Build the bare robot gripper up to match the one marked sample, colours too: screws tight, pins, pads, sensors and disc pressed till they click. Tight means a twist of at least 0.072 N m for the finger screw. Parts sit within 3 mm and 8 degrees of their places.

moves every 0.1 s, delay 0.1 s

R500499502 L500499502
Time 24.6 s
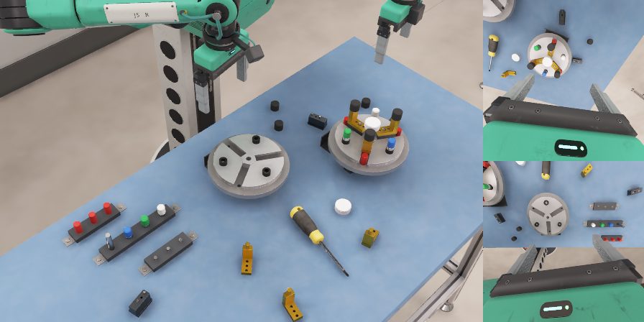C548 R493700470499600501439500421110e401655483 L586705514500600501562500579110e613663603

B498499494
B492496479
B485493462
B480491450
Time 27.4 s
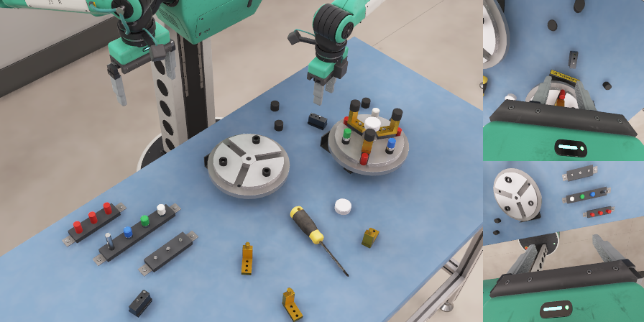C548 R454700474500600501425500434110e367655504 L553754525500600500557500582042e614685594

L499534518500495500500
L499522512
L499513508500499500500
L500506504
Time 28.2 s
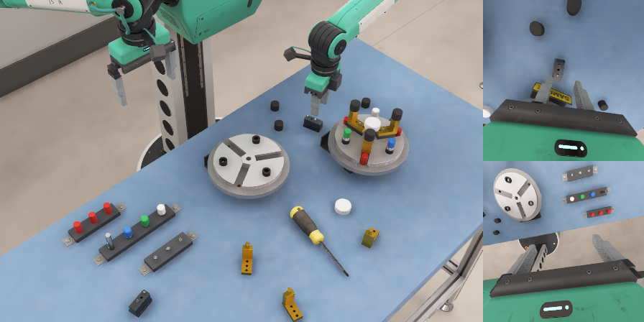C548 R454700474500600501425500434110e367655504 L552766531500600500552500585042e616691596

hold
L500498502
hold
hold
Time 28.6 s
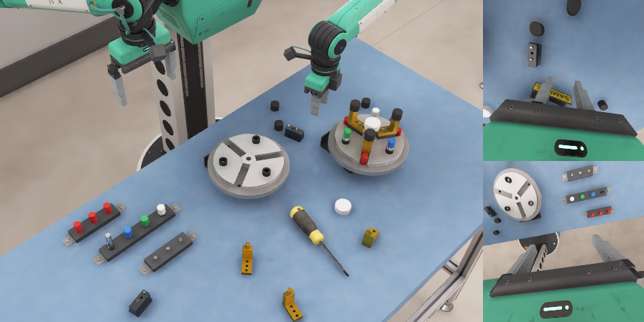C548 R454700474500600501425500434110e367655504 L552766531500600500552500585042e616691596

hold
L494499498
L487499493
L477499485e484498475
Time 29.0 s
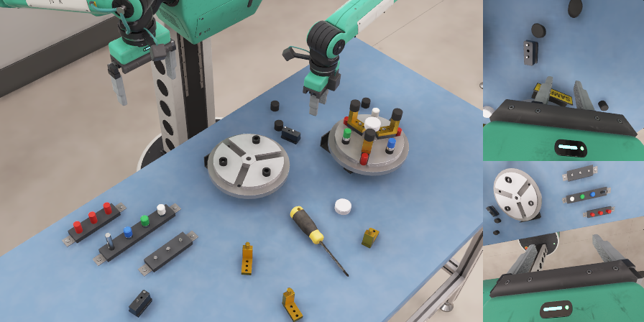C548 R454700474499600501425500434110e367655504 L551766530500600500552500585042e616691595

L469498478
L468498478500501500500
L472498482
L482500489
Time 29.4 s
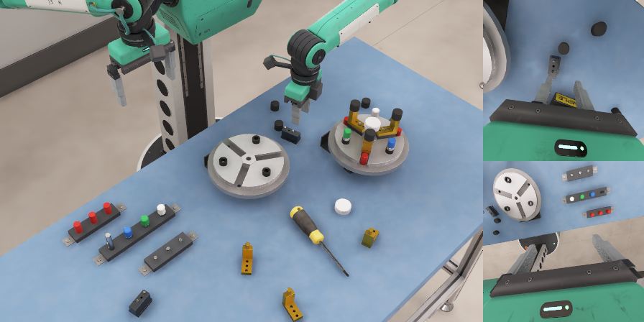C548 R454700474500600501425500434110e367655504 L538765521500600501553499585042e607690583

L490502494
L496502498
L498500500
hold
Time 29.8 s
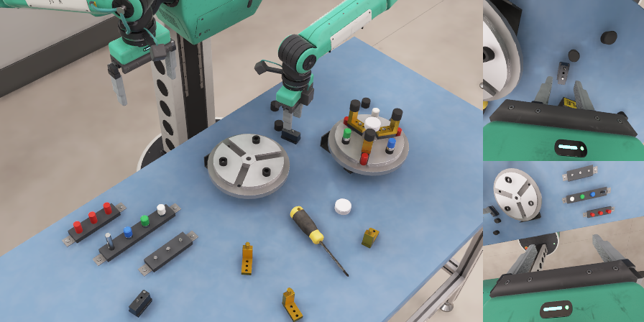C548 R454700474499600501425500434110e367655505 L534766518500600500553500585042e603692577

hold
L500504502
L501511502500501500500
L501518502
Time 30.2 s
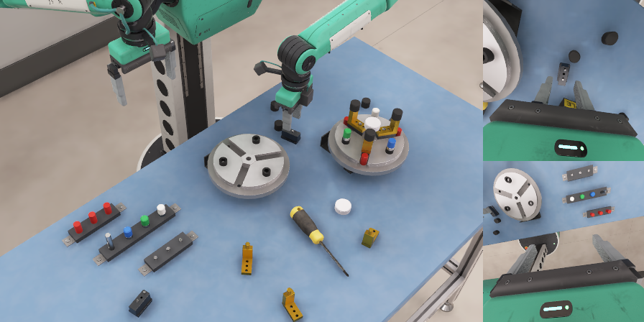C548 R454700474500600501425500434110e367655505 L534769518500600500553500584042e603693577

L500521501
L500517501
L500510501
L500505502
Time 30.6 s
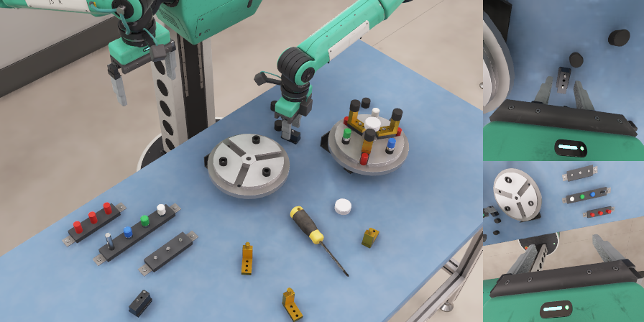C548 R454700474500600501425500434110e367655505 L534776518500600500554500584042e602697577

hold
hold
L501499501499500500460
L501499501499500500460
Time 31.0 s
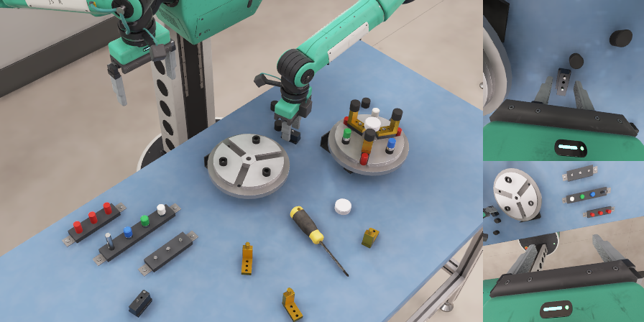C548 R454700474500600501425500434110e367655505 L534777518500600500554500584042e602698577

L500499501500500500460
L500499501500500500479
hold
hold
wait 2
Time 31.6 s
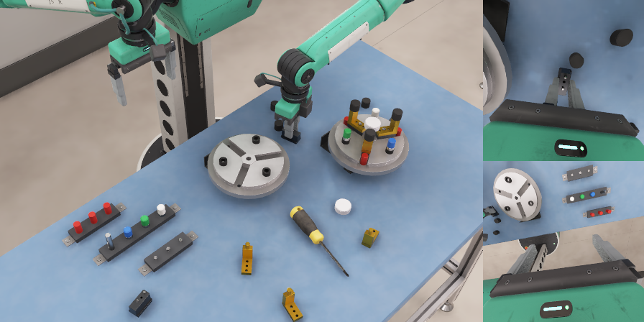C548 R454700474500600501425500434110e367655505 L534777518500600500554500584018e602698577

L500492502
L500483501
L500471497500497500500
L499462491500492500500
